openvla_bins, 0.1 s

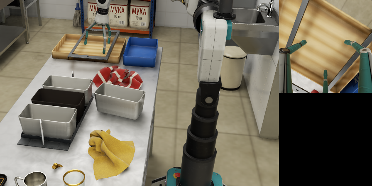R -237 -281 2172, -14 84 52, 98 18 -2, 153, tips 0 -83 200, 72 41 199, -71 41 200. Base. Camera 926, 3 -86 -51

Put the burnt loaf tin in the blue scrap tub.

128 127 128 128 128 128 192 128 130 128 126 127 128 130 127 128 128 128 128
